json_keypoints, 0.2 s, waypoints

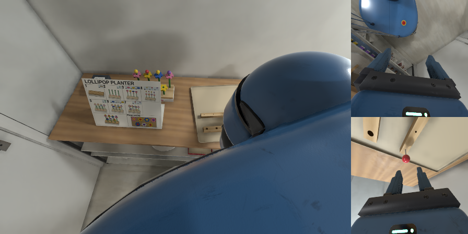R 164 -757 134, 7 -45 -89, 99 15 0, 40. L 137 214 44, 0 0 -100, 0 100 0, 94. Base. Camera 84 -39 794, 41 -29 -87, -58 -82 0
{"right": {"points": [155.5, -702.3, 240.4, 134.2, -761.2, 133.8, 193.3, -752.4, 133.8]}, "left": {"points": [137.3, 214.6, 163.8, 137.3, 271.4, 43.8, 137.1, 157.4, 43.9]}, "base": [0.0, 0.0, 0.000]}

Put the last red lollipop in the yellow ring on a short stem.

{"right": {"points": [151.3, -707.0, 223.2, 129.4, -766.3, 116.9, 188.5, -757.8, 116.8]}, "left": {"points": [136.6, 214.9, 163.5, 137.1, 272.0, 43.5, 137.3, 158.0, 43.4]}, "base": [0.2, 0.1, 0.000]}
